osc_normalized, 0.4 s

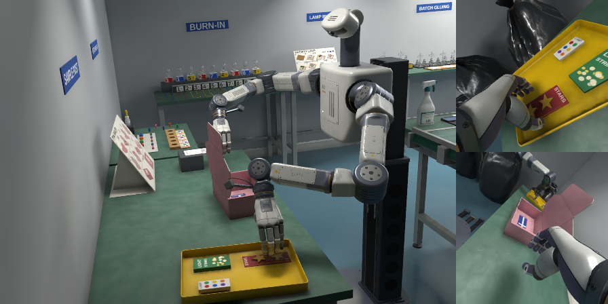R 496 -255 942, 2 18 -98, 9 98 18, 36, tips 15 22 124, 21 72 125, 4 72 125, -12 73 122, -27 75 109. L 521 431 854, -1 -1 -100, -11 -99 1, 67, tips 15 -6 124, 21 -88 125, 4 -89 126, -13 -88 122, -27 -90 109. Base. Camera 815 1592 1544, -16 -94 -31, -98 19 -7

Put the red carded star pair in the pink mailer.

[0.000, 0.000, 0.000, 0.000, 0.000, 0.000, 0.26, 0.000, 0.000, 0.000, 0.000, 0.000, 0.000, 0.000, 0.000, 0.000, 0.000, 0.000, 0.000, 0.000, 0.000, 0.000, -0.005, -0.003, -0.179, 0.000, 0.000, 0.000, -0.39, 0.001, 0.003, 0.000, 0.008, -0.005, 0.000, 0.000, 0.003, 0.000, 0.000, 0.000, 0.000, 0.000, 0.000, 0.000, 0.000, 0.000, 0.000]
